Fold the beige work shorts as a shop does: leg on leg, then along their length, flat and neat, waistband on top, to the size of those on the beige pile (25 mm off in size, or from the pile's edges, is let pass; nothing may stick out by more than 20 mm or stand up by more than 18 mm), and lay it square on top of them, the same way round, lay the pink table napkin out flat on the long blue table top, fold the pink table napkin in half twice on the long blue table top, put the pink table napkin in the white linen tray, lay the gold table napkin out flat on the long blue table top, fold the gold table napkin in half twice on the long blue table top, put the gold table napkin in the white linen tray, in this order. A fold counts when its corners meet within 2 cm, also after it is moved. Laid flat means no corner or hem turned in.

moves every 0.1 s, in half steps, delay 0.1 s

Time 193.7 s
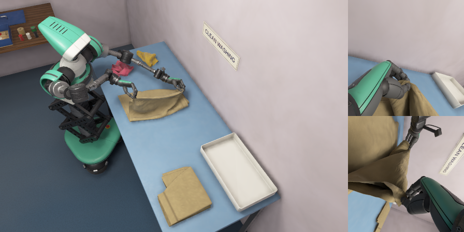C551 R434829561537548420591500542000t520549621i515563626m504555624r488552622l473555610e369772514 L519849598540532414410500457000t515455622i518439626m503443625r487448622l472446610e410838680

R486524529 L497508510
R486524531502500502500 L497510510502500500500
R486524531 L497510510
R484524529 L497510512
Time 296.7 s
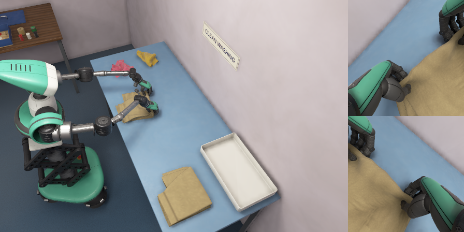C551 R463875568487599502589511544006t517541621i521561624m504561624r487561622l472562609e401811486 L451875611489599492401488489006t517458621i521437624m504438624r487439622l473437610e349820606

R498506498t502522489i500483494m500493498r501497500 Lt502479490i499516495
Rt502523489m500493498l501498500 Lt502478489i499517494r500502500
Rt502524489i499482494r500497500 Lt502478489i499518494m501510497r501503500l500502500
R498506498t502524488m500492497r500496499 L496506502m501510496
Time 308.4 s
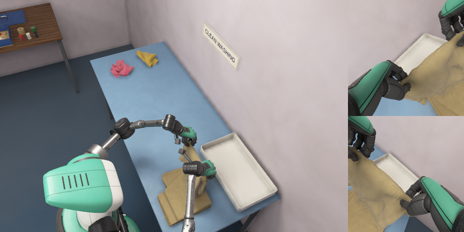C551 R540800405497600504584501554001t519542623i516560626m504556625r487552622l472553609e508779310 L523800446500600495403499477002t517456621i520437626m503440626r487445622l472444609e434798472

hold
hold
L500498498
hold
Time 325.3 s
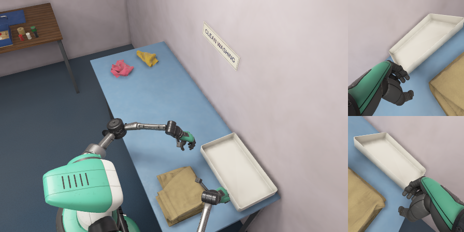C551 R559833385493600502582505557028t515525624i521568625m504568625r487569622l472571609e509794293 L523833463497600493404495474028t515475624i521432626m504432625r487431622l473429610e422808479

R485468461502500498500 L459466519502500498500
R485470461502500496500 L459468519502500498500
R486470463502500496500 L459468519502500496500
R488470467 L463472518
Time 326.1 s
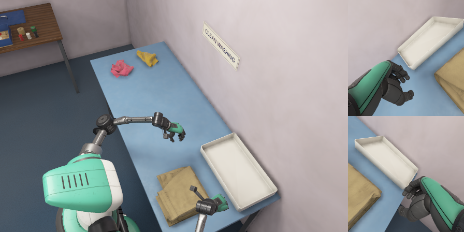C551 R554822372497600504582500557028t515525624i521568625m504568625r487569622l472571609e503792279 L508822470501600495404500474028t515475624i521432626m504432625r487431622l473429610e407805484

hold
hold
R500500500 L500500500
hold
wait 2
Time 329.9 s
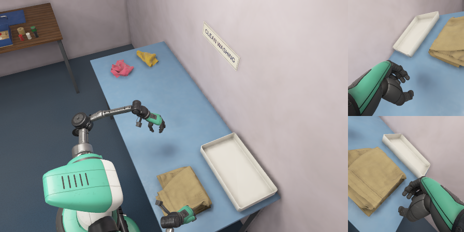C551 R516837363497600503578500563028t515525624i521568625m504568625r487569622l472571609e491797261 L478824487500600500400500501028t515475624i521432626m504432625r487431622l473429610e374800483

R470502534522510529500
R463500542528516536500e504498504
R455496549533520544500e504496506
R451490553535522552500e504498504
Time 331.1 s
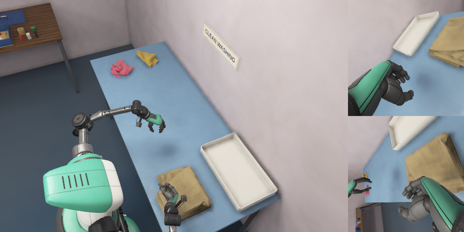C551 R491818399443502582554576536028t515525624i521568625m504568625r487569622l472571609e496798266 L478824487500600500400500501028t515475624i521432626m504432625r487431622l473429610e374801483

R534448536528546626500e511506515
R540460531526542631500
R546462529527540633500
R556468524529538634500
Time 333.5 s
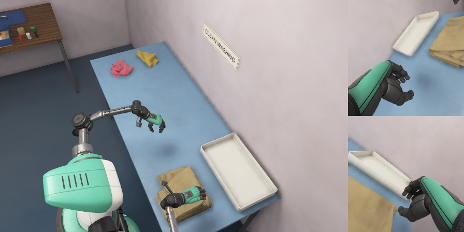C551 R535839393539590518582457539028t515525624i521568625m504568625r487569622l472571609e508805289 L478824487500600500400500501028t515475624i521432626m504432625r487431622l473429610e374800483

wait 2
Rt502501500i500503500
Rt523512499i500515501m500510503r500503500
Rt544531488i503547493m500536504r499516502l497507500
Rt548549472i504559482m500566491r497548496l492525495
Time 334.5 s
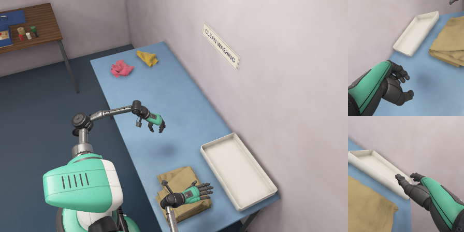C551 R535839393538591518582458538040t571581592i526634607m504638616r484624615l464602602e508805290 L478824487500600500400500501028t515475624i521432626m504432625r487431622l473429610e374800483

Rt494503499m500507493r499505495l499504495
R500502498t497501500l500502497
R500510498t498501500r500501499
R500520500
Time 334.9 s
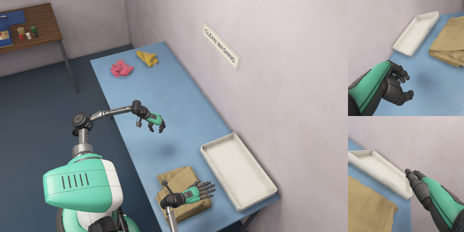C551 R535839393538591518582458538031t557603575i527643597m504653602r482645598l460622586e508805289 L478824487500600500400500501028t515475624i521432626m504432625r487431622l473429610e374800483

R500530500
R500538500
R500548500
R500552500
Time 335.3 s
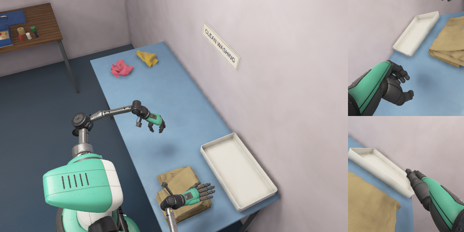C551 R535845393538591518582458538030t556604574i527643597m504654602r482645598l460623585e508808289 L478824487500600500400500501028t515475624i521432626m504432625r487431622l473429610e374800483

R500554500e498518502
R500554498e498516502
R500554498502500500500e498520502
R498552500e498522504
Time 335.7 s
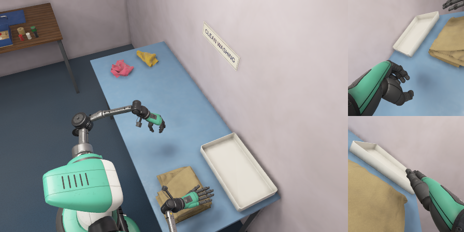C551 R535855393538591518582458538030t556604574i527643597m504654602r482645598l460623585e508812290 L478824487500600500400500501028t515475624i521432626m504432625r487431622l473429610e374800483

R500546500
R500536500
R498530500
R500518500
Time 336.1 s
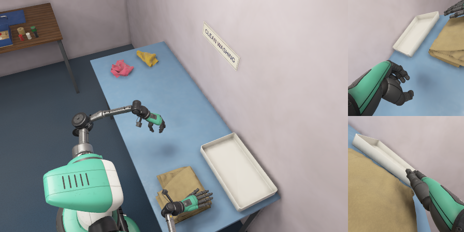C551 R535866393538591518582458538030t556604574i527643597m504654602r482645598l460623585e507816291 L478824487500600500400500501028t515475624i521432626m504432625r487431622l473429610e374801483

R500508500
hold
hold
R500502500
R498508502498500502500
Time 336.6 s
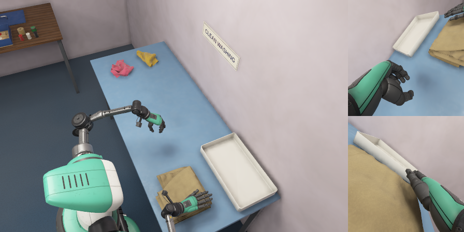C551 R535869393538591518582458538030t556604574i527643597m504654602r482645598l460623585e507818291 L478824487500600500400500501028t515475624i521432626m504432625r487431622l473429610e374801483

R498514506
R499518508498500502500
R497522508498500504500
R495524508
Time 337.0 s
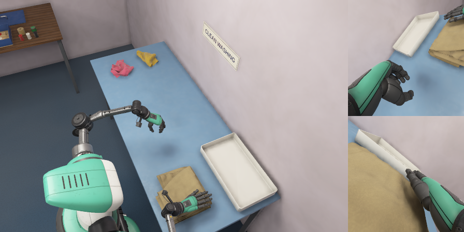C551 R535872394537591517583459539030t556604574i527643597m504654602r482645598l460623585e507819293 L478824487500600500400500501028t515475624i521432626m504432625r487431622l473429610e374801483

R497522508498502504500
R497520508
R497516508e503500512
R498512504500500502500e503498508
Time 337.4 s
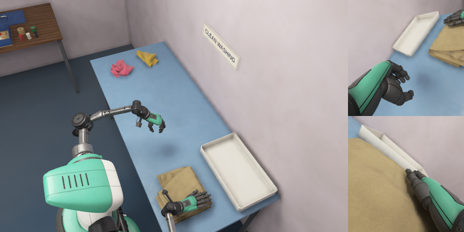C551 R534877395535592516584462538030t556604574i527643597m504654602r482645598l460623585e507821295 L478824487500600500400500501028t515475624i521432626m504432625r487431622l473429610e374801483

R498504502
hold
hold
hold
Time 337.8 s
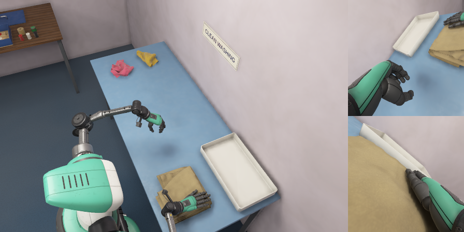C551 R534878396534593516584463538030t556604574i527643597m504654602r482645598l460623585e507821296 L478824487500600500400500501028t515475624i521432626m504432625r487431622l473429610e374801483

hold
R500502500
R500504500
R500506500
R500506500
hold
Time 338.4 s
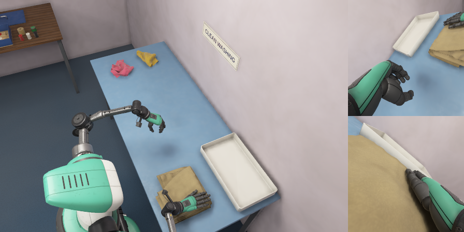C551 R534879396534593516584463538030t556604574i527643597m504654602r482645598l460623585e507821297 L478824487500600500400500501028t515475624i521432626m504432625r487431622l473429610e374801483

R500504500
R500506500
R500506500
R500506498
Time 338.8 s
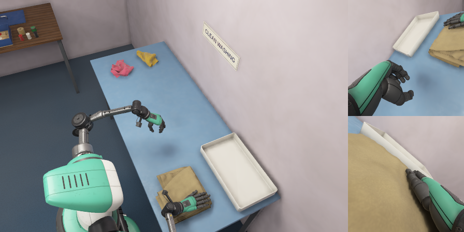C551 R534880396534593516584463538030t556604574i527643597m504654602r482645598l460623585e507822297 L478824487500600500400500501028t515475624i521432626m504432625r487431622l473429610e374801483

R500506498
R500506500
R498504500
R498504500
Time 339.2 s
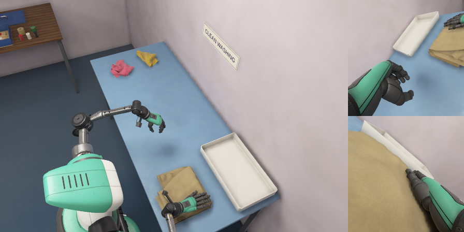C551 R534882396534593516584463538030t556604574i527643597m504654602r482645597l460623585e507823297 L478824487500600500400500501028t515475624i521432626m504432625r487431622l473429610e374801483

R500506500
R500506500
R500506500498498500500
R500506500
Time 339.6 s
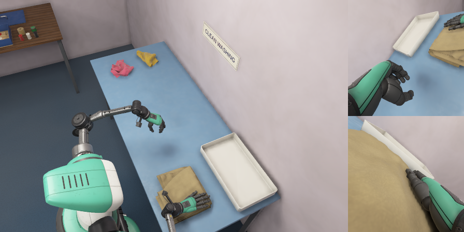C551 R534883396534593516584462538030t556604574i527644596m504654602r482645597l460623585e507823297 L478824487500600500400500501028t515475624i521432626m504432625r487431622l473429610e374801483

R500506500500500500500i499500501
R498508500
hold
R500508498l500500501
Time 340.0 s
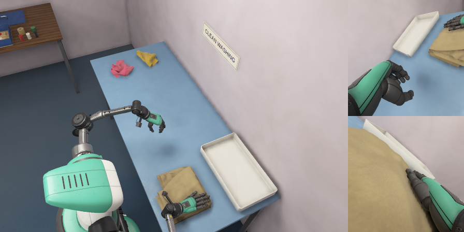C551 R534883396534593516584462539031t556604574i527645596m504654602r482645597l460623585e507824297 L478824487500600500400500501028t515475624i521432626m504432625r487431622l473429610e374801483

R500508498
R500510498i500499501m500499501r501499501
R500510500l500499501
R500510500t500500501
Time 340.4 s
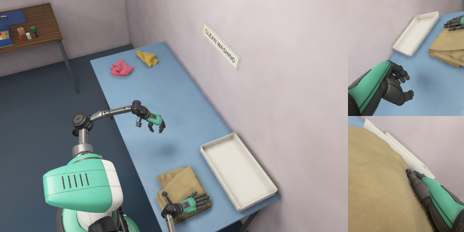C551 R534884396535592516584462539030t555604574i527644596m504654601r482645597l460623585e507824297 L478824487500600500400500501028t515475624i521432626m504432625r487431622l473429610e374801483

R500512498i500498501
R500512498r500499501
R500512498t501499501
R498514498i500498502r500498502
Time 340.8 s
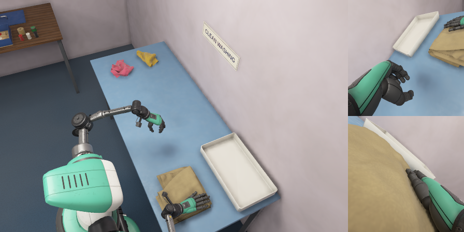C551 R534885396535592516584461539030t556604574i527644596m505654601r483645597l460623585e506825297 L478824487500600500400500501028t515475624i521432626m504432625r487431622l473429610e374801483

R500514498t500499501m500499501l500499500
R500514498
R498514498i500498503
R498514500
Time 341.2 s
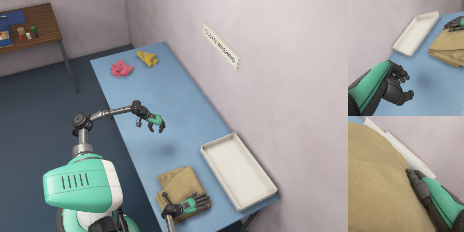C551 R534886396535592516584461539030t556604574i527644596m505653602r483644598l460623585e506825297 L478824487500600500400500501028t515475624i521432626m504432625r487431622l473429610e374801483

R498516500r500500501l500499501
hold
hold
Rt500499502m499499501l500499502
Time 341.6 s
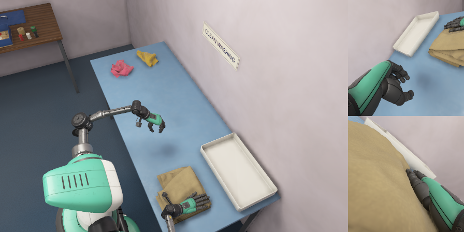C551 R534887396535592517584461539030t555604574i527644596m505653602r482646597l460622585e506826298 L478824487500600500400500501028t515475624i521432626m504432625r487431622l473429610e374801483

Ri500497503
hold
Rr500498501l501500501
hold
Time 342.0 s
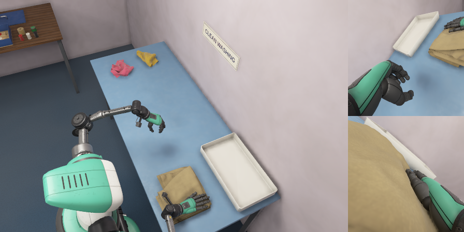C551 R534887396535592517584461539030t555604575i527643597m504653602r482645597l460622586e506826298 L478824487500600500400500501028t515475624i521432626m504432625r487431622l473429610e374801483

Rr500498501
Ri499498503l500501499
hold
Rl500501498
hold
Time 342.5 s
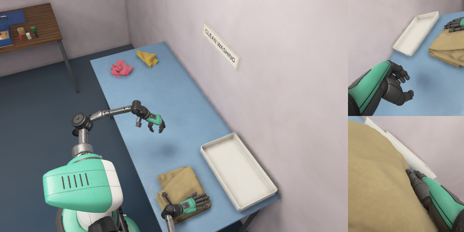C551 R534887396535592517584461539030t555604575i527644596m504653602r482644597l460624585e506826298 L478824487500600500400500501028t515475624i521432626m504432625r487431622l473429610e374801483

Rt500499501r500499502
Rm500500501l500500499
Ri500497503
Rr500499501l500500498
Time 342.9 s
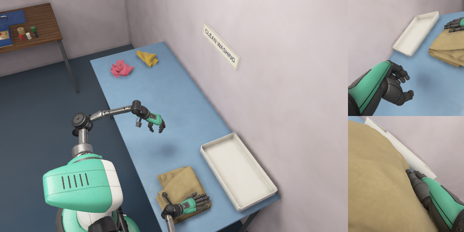C551 R534887396535592517584461539030t555604575i526644597m504654602r482645598l460622586e506826298 L478824487500600500400500501028t515475624i521432626m504432625r487431622l473429610e374801483

Rl500501497
Rt499500500r500500501l500502495
Ri500498502m499499501l500503494
Rt498501500l500504492
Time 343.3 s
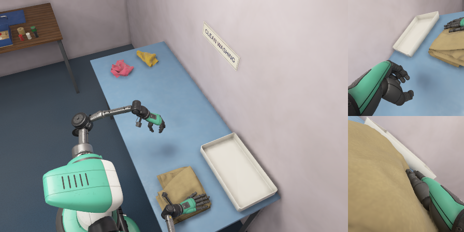C551 R534887396535592517584461539030t555604574i526643597m505654602r482645597l460623585e506826298 L478824487500600500400500501028t515475624i521432626m504432625r487431622l473429610e374801483

Rt496501501m499499500l500501497
Rl500497504
Rt498500501i501498503r500499501l500497505
Rl500498504
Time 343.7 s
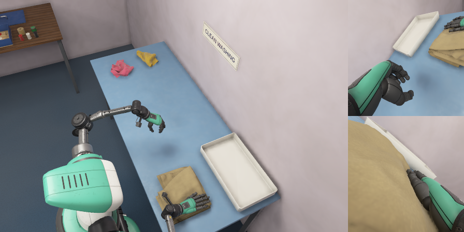C551 R534887396535592517584461539029t553605574i526643597m504653602r482646597l460625581e506826298 L478824487500600500400500501028t515475624i521432626m504432625r487431622l473429610e374801483

Ri501498503r500499500
Rm501500500r500499500l500499502
Rr500499499l500500501
R500506498r500499499
R500500498i500498502r500499499
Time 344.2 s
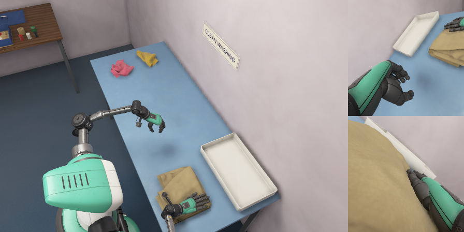C551 R534887396535592517584461539029t553605574i527644597m504653602r482644599l460623585e506826298 L478824487500600500400500501028t515475624i521432626m504432625r487431622l473429610e374801483

R500490498r500499498
R500480498i500498502r500500497e504482498
R500470498498500502500r500503493
R498462498498500502500t501500500i500499501r500503495
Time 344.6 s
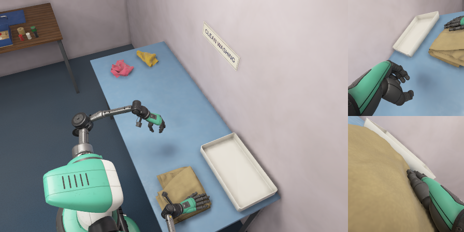C551 R534885396534593516584462539029t552605575i527643598m505653602r482643599l460623585e506824297 L478824487500600500400500501028t515475624i521432626m504432625r487431622l473429610e374801483

R492466495t503500500i500501499r500500502
R485468491i500502498r500498504
R477478485498500500500t502500500
R473486482t501500500r500500501
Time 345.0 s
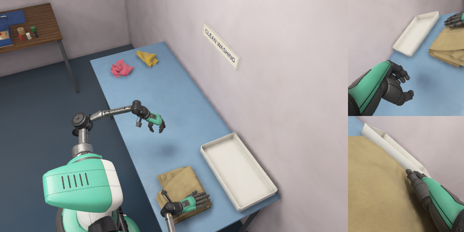C551 R532877395533593515584463539029t555604575i527643598m505653602r482645597l460623585e507821295 L478824487500600500400500501028t515475624i521432626m504432625r487431622l473429610e374800483

R469492480t501500500
R467496480t498501500e499496486
R467498480t499500500
R469498480500500500500t498501500
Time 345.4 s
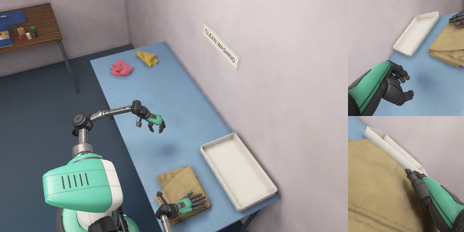C551 R526875391534593515584463540030t556604575i527644597m505653602r482645597l460623585e506820292 L478824487500600500400500501028t515475624i521432626m504432625r487431622l473429610e374800483

R467502480t500500499
R467506478502500498500t501500500
R467508478
R469512480502500498500
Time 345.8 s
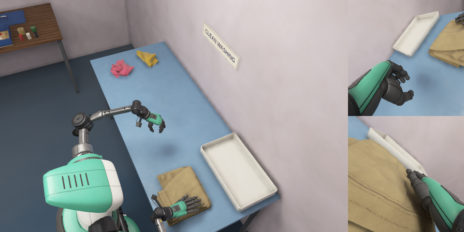C551 R520875387534593515584463539029t554604574i527644597m505653602r482645598l460623585e505821289 L478824487500600500400500501028t515475624i521432626m504432625r487431622l473429610e374800483

R475520486500500498500e496508496
R483526489500500498500e498508502
R492528495500500498500
R496530498
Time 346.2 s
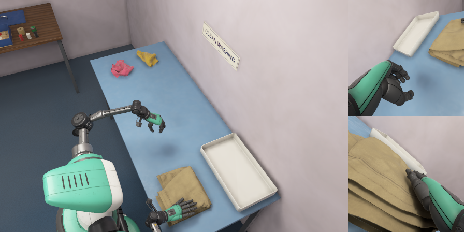C551 R514879384536592516583461539030t556604574i527644597m505653602r482645598l460623585e504823288 L478824487500600500400500501028t515475624i521432626m504432625r487431622l473429610e374800483

R500522500
R500516500
hold
hold
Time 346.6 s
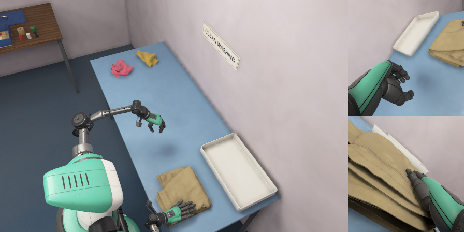C551 R513884383536592516583460539030t556604574i527644597m505654601r482645597l460623585e503826289 L478824487500600500400500501028t515475624i521432626m504432625r487431622l473429610e374801483

R500502500
Rm499499501
Rm499499502
R500504500
R500506500r501499500
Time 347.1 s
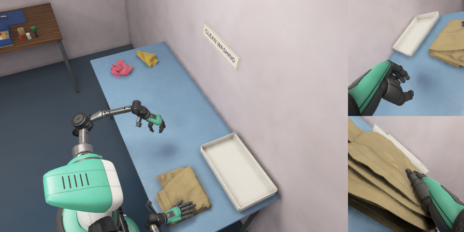C551 R513884383536592516583460539030t556604574i527644597m504654601r482645597l460623585e503826289 L478824487500600500400500501028t515475624i521432626m504432625r487431622l473429610e374801483

R500508500
R500508500
R500508500500500500500t500499500
R500508500i500499500
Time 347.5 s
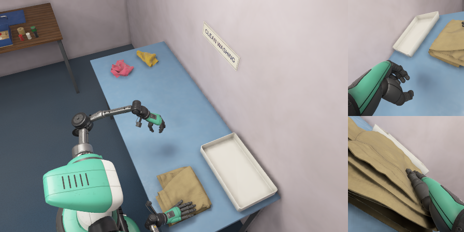C551 R513885383537592516583460539030t555604574i527644596m504654601r483645597l460623585e503827289 L478824487500600500400500501028t515475624i521432626m504432625r487431622l473429610e374801483

R502510500r500499501
R502510500t501499501m500498502r500499502
R500512500t500500501i500499501
R500512500
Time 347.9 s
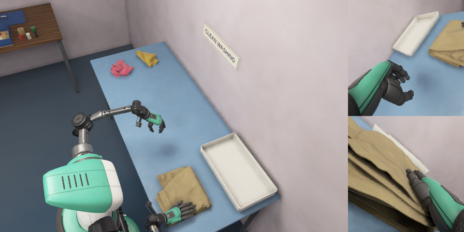C551 R513886384537591517583459538030t555604574i527644596m504654601r482645597l460623585e503827289 L478824487500600500400500501028t515475624i521432626m504432625r487431622l473429610e374801483

R500512500t501500501
R500514500t501499501
R500516498498500502500i500498502m501497503
R500516498t501499502
